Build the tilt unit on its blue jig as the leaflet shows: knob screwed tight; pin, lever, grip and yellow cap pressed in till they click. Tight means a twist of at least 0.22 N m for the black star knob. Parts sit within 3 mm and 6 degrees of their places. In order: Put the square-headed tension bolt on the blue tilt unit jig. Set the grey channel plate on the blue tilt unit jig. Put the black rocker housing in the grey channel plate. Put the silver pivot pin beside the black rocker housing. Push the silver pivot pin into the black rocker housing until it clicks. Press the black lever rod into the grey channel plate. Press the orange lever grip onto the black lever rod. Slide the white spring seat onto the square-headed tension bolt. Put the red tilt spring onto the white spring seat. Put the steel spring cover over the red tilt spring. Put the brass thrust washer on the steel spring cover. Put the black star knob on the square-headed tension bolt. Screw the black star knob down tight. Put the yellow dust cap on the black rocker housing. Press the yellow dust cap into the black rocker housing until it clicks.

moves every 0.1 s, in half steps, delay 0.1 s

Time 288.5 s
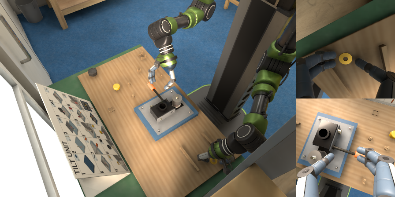C557 R504690396474589464418499557053t500464645i512534646m488535646e564659489 L560719315500600500400500496040t500529629i512472630m488472631e619659391

R366498534517512486500
R365500532517512486500
R367502531517514488500
R367504531517514488500 Lm500500499
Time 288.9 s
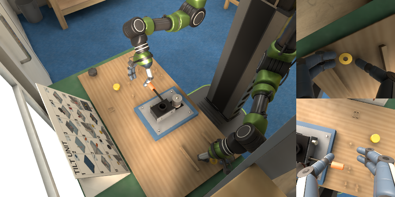C557 R481690401480595475422500563053t500464645i512534646m488535646e549658477 L560719315500600500400500496040t500529629i512472630m488472631e619659391

R368506533517514486500 Lt500502501
R368508533517514486500
R369514531516514484500
R373522529516514484500
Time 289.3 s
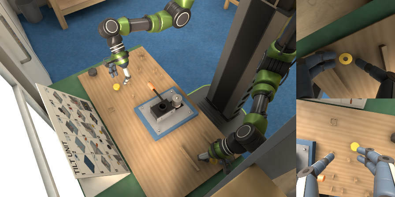C557 R457692407486598486428500569053t500464645i512534646m488535646e530652469 L560719315500600500400500496040t500529629i512472630m488472630e619659391

R382534526515514483500
R398544523515514483500
R430546518514512485500 Lt500502502
R461542510512510490500 Lm500501501
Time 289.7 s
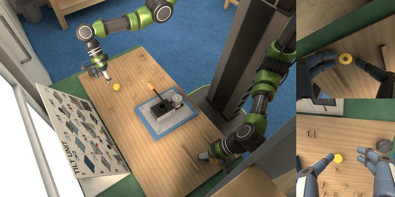C557 R437699411497600496434501575053t500464645i512534646m488535646e508639462 L560719315500600500400500496040t500529629i512472630m488472630e620659391

R487528504
R499514503
hold
Lt500503501
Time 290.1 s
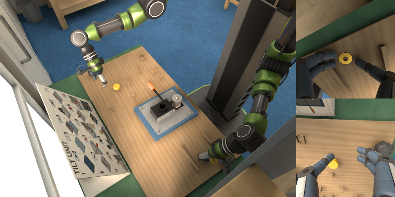C557 R434703412500600500437500577053t500464645i512534646m488535646e501631460 L560719315500600500400500496039t500529630i512472630m488472631e620659391

hold
Rt500496500i500505500m500504500 Lt500497500i500504500m500505499
Lt500495500m500506499
Lt500495500i500504501
Lt500495500i500504501m500505500
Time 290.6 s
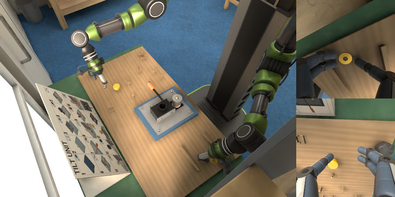C557 R434704412500600500437500577059t500461645i512538646m488537646e501632460 L560719315500600500400500496035t500527630i512475630m488475631e620659391

L503502503500502500500t500495500i500505500m500505500
Lt500495500i500505500m500505500
Lt500495500i500505500m500505500
Lt500495500i500505500m500505500
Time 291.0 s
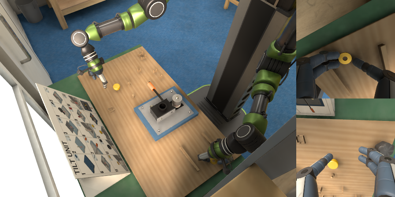C557 R434704412500600500437500577061t500460645i512539646m488538646e501632460 L560719315500600500400499497025t500522630i512480631m488481630e620659391

L503500501t500495500i500505500m500505500
Lt500495500i500505500m500505500
Lt500495500i500500499m500501500
Lt500498499i500502499m500501499
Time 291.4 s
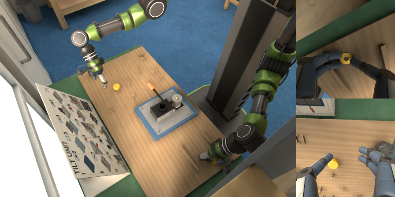C557 R434704412500600500437500577061t500460645i512539646m488538646e501632460 L560719315500600500400500497017t500518630i512484632m488485631e620659391

Lt500496498i500504498m500503498
Lt500497497
L503502501499498498500
hold
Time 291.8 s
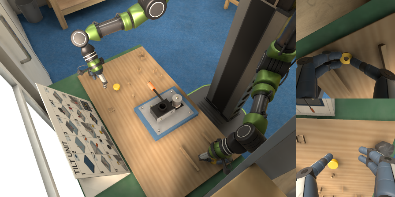C557 R434704412500600500437500577061t500460645i512539646m488538646e501632460 L560719315500600500400500497017t500518630i512484631m488485631e620659391

L503500501500498500500
L503494501
L503486501
L501480502
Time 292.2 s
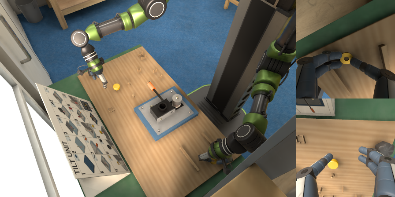C557 R434704412500600500437500577061t500460645i512539646m488538646e501632460 L560718315500600500400500496017t500518629i512484631m488485631e620659391

L501476502
L501472504500504500500
L499466509500508500500
L491452524500518500500
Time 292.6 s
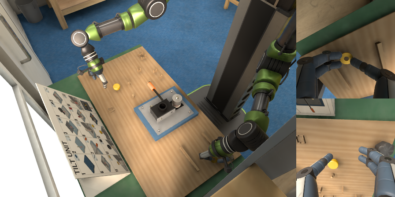C557 R434704412500600500437500577061t500460645i512539646m488538646e501632460 L560714315500600500400500497017t500518629i512484631m488485631e620659392

L483438541500526500500
L477424560500532500500
L472416572500536500500
L471418576502536499500
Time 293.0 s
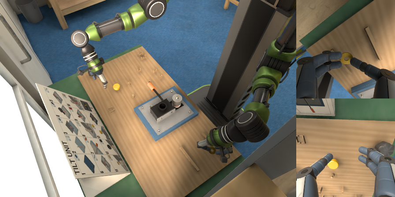C557 R434704412500600500437500577061t500460645i512539646m488538646e501632460 L557703322500600499401500513017t500518629i512484631m488485631e620659393

L472424570502534499500
L477440555502526499500
L485456538502518499500
L492476521502510499500
